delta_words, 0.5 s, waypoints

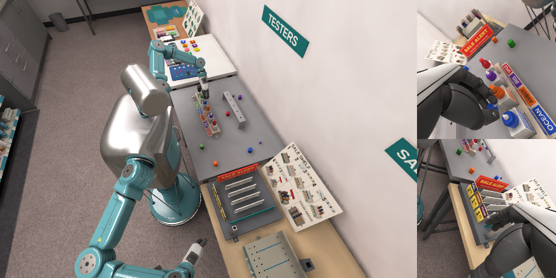R -74 926 54, 0 100 0, 54 0 84, 96, tips 15 -12 123, 24 105 124, 4 106 125. L -44 966 1025, 3 100 -6, -40 6 92, 7, tips 16 -36 124, 24 -58 126, 7 -59 125. Base. Camera 1114, -2 83 56, 100 2 0

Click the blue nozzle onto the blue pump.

R right 1 tipaway 0t500500500i499500500m500500500 L left 4 down 14 away 4 tipaway 0 close 7t500495499i499502499m500503499 B499500500
